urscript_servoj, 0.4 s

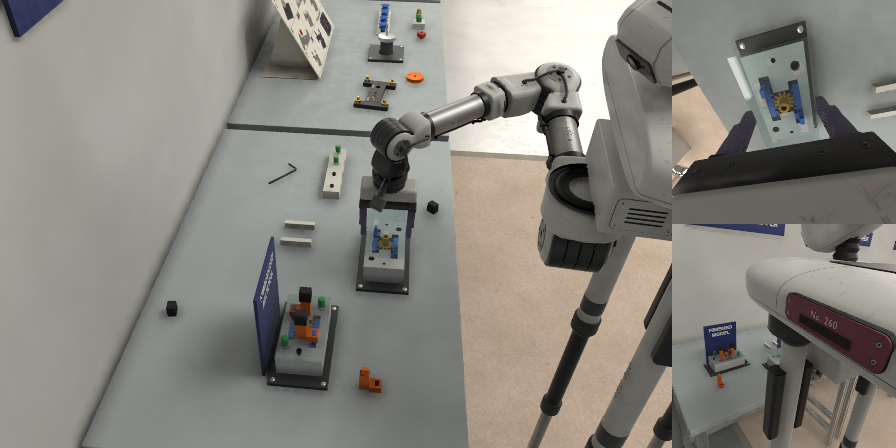R joints 90 104 -86 130 -77 85 -56, 573 -144 91, 0 0 -100, 100 10 0, 84. Torso joints 623. Base. Camera 474 860 952, 15 -75 -64, -98 -20 0
servoj([1.5673, 1.8096, -1.4957, 2.2711, -1.3417, 1.4776, -0.9689])
rq_move(61)
set_torso([0.623])
set_base([0.000, 0.000, 0.0000])

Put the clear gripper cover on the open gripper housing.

servoj([1.5636, 1.8067, -1.5105, 2.2718, -1.3556, 1.4739, -0.9673])
rq_move(85)
set_base([0.000, 0.000, -0.0001])
